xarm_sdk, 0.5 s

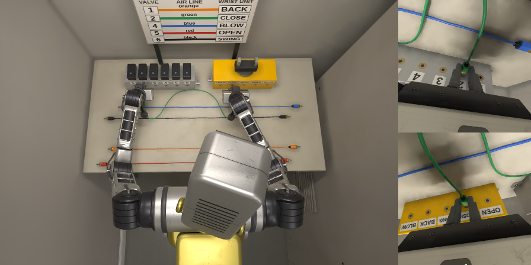R 565 -133 878, 63 0 -78, 0 100 0, 17. L 564 278 878, 52 0 -85, -1 100 0, 17. Base. Camera 76 23 2001, 25 0 -97, 0 -100 0
right.set_servo_cartesian([564.6, -132.8, 877.9, 179.7, 39.0, 179.9])
right.set_gripper_position(131)
left.set_servo_cartesian([563.8, 277.5, 877.8, -179.7, 31.4, -179.1])
left.set_gripper_position(131)
base.move(0.0, 0.0, 0.0)

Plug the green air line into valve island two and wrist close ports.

right.set_servo_cartesian([586.9, -132.6, 877.5, 179.7, 39.0, 179.8])
right.set_gripper_position(1)
left.set_servo_cartesian([584.5, 277.2, 877.9, -179.7, 31.4, -179.1])
left.set_gripper_position(1)
base.move(-0.4, 0.0, 0.0)
